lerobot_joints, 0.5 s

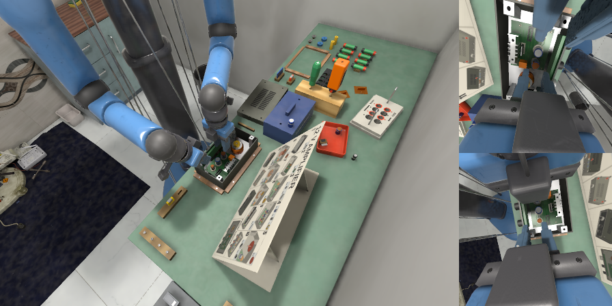R joints -20 -9 106 28 -98 -90, 322 -18 120, -19 42 -89, 91 41 0, 25. L joints -35 -15 111 0 -96 -32, 295 67 95, 0 0 -100, -92 -40 0, 27. Torso joints 816. Base. Camera 761 -100 780, -51 21 -83, 50 86 -9
{"right_j1.pos": -20.2, "right_j2.pos": -8.6, "right_j3.pos": 105.7, "right_j4.pos": 27.6, "right_j5.pos": -98.3, "right_j6.pos": -90.1, "right_grip.pos": 27, "left_j1.pos": -34.6, "left_j2.pos": -15.2, "left_j3.pos": 111.5, "left_j4.pos": 0.1, "left_j5.pos": -96.1, "left_j6.pos": -31.7, "left_grip.pos": 29, "t1.pos": 816.4, "forward.pos": 0.0, "left.pos": 0.0, "turn_left.pos": 0.0}

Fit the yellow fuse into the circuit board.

{"right_j1.pos": -12.1, "right_j2.pos": -11.7, "right_j3.pos": 107.3, "right_j4.pos": 6.7, "right_j5.pos": -97.4, "right_j6.pos": -101.2, "right_grip.pos": 24, "left_j1.pos": -34.9, "left_j2.pos": -14.4, "left_j3.pos": 110.5, "left_j4.pos": 0.2, "left_j5.pos": -95.7, "left_j6.pos": -31.4, "left_grip.pos": 29, "t1.pos": 816.4, "forward.pos": 0.0, "left.pos": -0.1, "turn_left.pos": 0.0}
